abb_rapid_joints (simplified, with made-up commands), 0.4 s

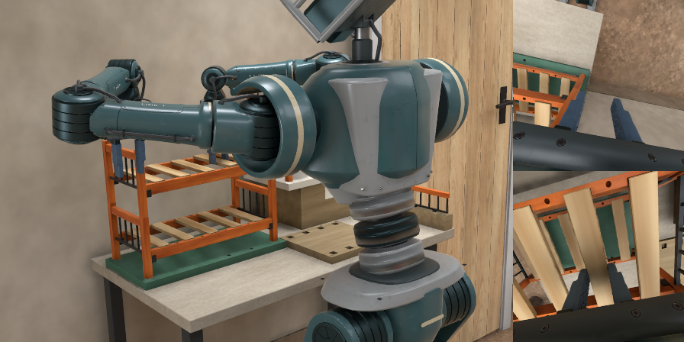R joints 99 6 -100 55 -77 88 -131, 569 -28 1038, 0 0 -100, 0 -100 0, 29. L joints 102 58 -91 103 -82 98 -134, 449 286 1080, 1 1 -100, 0 100 1, 40. Torso joints 434. Base. Camera -863 927 1406, 78 -58 -23, -61 -79 -4
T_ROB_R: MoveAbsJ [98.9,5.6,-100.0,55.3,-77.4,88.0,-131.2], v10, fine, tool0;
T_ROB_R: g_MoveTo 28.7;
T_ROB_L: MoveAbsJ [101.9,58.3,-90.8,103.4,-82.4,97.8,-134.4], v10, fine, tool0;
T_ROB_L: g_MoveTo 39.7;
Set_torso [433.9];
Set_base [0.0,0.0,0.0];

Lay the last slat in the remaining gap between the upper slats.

T_ROB_R: MoveAbsJ [98.5,5.5,-100.2,55.3,-77.7,87.5,-131.2], v20, fine, tool0;
T_ROB_R: g_MoveTo 17.7;
T_ROB_L: MoveAbsJ [101.9,58.3,-90.8,103.3,-82.4,97.8,-134.4], v10, fine, tool0;
